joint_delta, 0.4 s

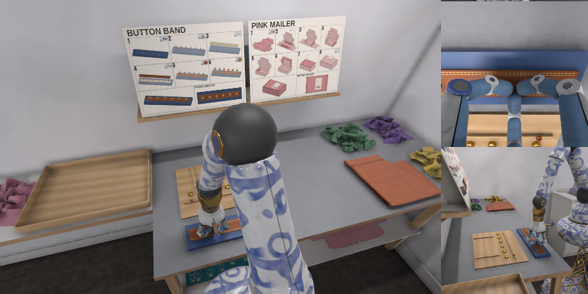R joints -10 28 1 130 -2 22 -47, 395 63 35, -1 0 -100, 51 86 -1, 7, tips 0 -12 132, 11 6 133, -10 6 133. Torso joints 496. Base. Head -15 41. Camera 21 130 768, 73 -19 -66, -26 -97 0

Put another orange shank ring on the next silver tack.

R500511499500499490500493t500502499i496497497m504499497 B500500500
